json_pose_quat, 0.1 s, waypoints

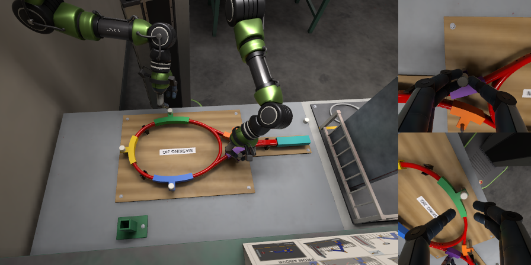R 239 -80 139, 3 9 -100, -76 65 4, 30, tips 0 -24 145, 12 23 146, -12 23 147. L 511 88 64, 13 -1 -99, -38 -92 -4, 9, tips 0 13 145, 12 -12 146, -12 -14 146. Base. Camera 730 -178 825, -42 19 -89, 38 92 2
{"right": {"position": [0.239, -0.080, 0.139], "rotation": [0.032, -0.417, 0.908, 0.035], "gripper": 0.030, "thumb": [0.000, -0.024, 0.145], "index": [0.012, 0.023, 0.146], "middle": [-0.012, 0.023, 0.147]}, "left": {"position": [0.511, 0.088, 0.064], "rotation": [0.006, -0.979, 0.195, -0.065], "gripper": 0.009, "thumb": [0.000, 0.013, 0.145], "index": [0.012, -0.012, 0.146], "middle": [-0.012, -0.014, 0.146]}, "base": [0.000, 0.000, 0.000]}

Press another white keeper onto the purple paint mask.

{"right": {"rotation": [0.036, -0.417, 0.908, 0.033], "middle": [-0.012, 0.023, 0.146]}, "left": {"position": [0.511, 0.088, 0.066], "rotation": [0.003, -0.979, 0.194, -0.065], "gripper": 0.015, "thumb": [0.000, 0.017, 0.145], "index": [0.012, -0.016, 0.147], "middle": [-0.012, -0.017, 0.146]}, "base": [0.000, 0.000, 0.001]}
